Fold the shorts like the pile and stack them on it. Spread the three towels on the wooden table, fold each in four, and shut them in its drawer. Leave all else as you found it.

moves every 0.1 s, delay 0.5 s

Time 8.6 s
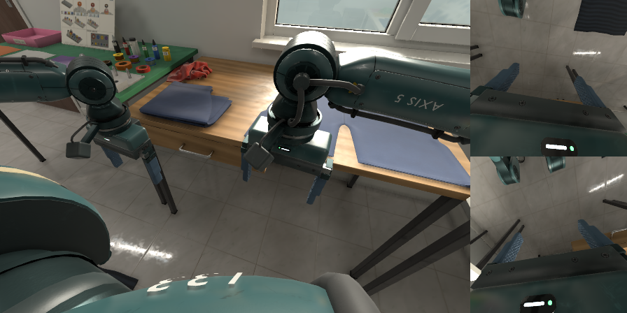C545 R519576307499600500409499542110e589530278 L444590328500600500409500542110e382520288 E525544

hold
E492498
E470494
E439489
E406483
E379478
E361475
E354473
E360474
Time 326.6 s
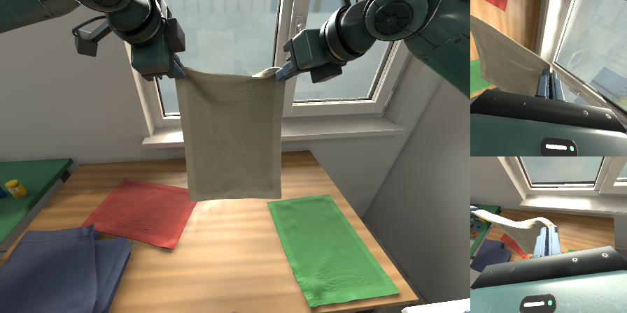C536 R524528362459555573588501548003e604537294 L472528362513565575494425566003e400512289 E500535

R500513525 L499513525
R501513522 L499513522
R501513519500500500500 L499513519500500500500
R500514516 L499514516
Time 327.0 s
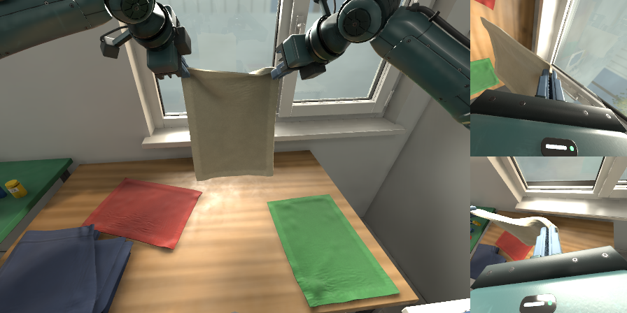C536 R524531377460556572588500548003e598538299 L471531377513565575494425566003e405515294 E500535

R500515514499499499500 L499515514
R500515511 L499515511
R500515508 L500515508
R501517505 L500517506e501505502
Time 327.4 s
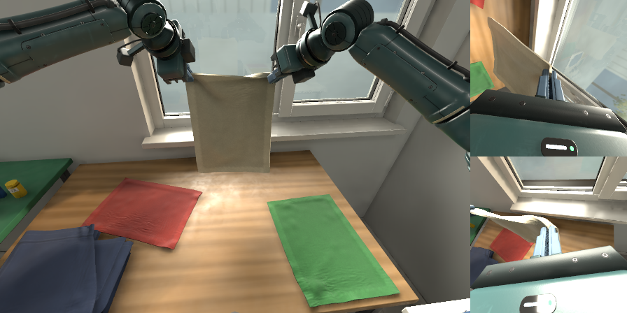C536 R524537389460557572588500548003e593540302 L471537389513565575494425566003e410519298 E500535

R501518504 L500519505
R500521503 L500521504
R500524503500501500500 L500524503
R500525502 L499525502
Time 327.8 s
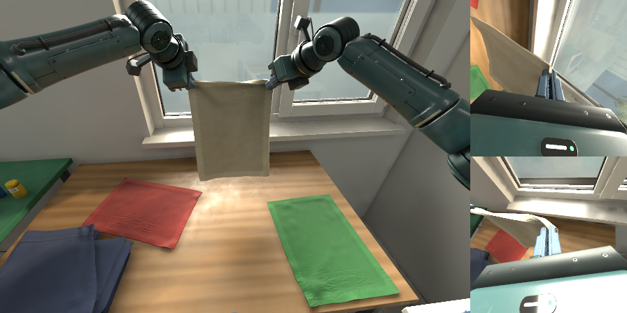C536 R524543395460558571587500549003e590542303 L470543395513565575494425566003e412523301 E500535

R500525500 L500525500
R500523491499499500500 L500522491
R500520482498498499500 L500520482
R500520477498497498500 L500519477500499501500e486502493
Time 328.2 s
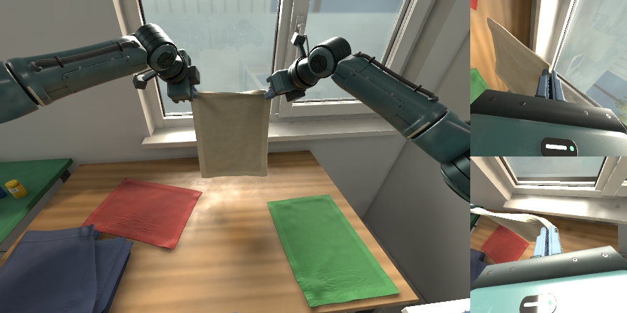C536 R524552397460558571587500549003e590546303 L471552397513565575494425566003e413526302 E500535

R500521475497497498500e516505490 L500521476
R500522475497498499500e515506490 L500522476500500501500
R500522475497498499500 L499523475500500501500
R500523475497497498500 L500522475500499501500
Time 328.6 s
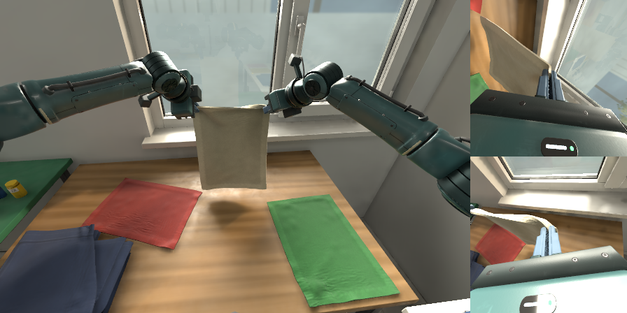C536 R524562396461559571588500548003e592552302 L471563396513565575494425566003e411531302 E500535

R500522475497497498500 L501521476
R500523475497497498500 L500523476499499501500
R500523475497497499500 L500523475
R500522475497497499500 L500523475500500501500
